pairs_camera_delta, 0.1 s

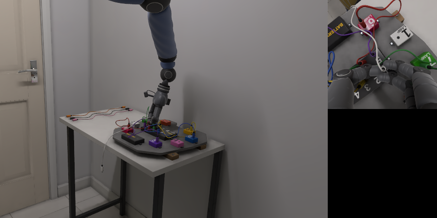R -60 82 1429, -31 94 16, -6 -18 98, 0, tips 0 -12 156, 15 11 159, -15 -2 155. Base. Camera 1335, 6 -96 -27

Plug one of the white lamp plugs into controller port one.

position x=+3 y=+16 z=+5 rotation rx=-0.4 ry=+0.2 rz=+0.0 thumb thumb_x=+0 thumb_y=+24 thumb_z=-16 index index_x=+0 index_y=-23 index_z=-12 middle middle_x=+0 middle_y=-9 middle_z=-7 | base forward=+0 left=+0 turn_left=+0.0
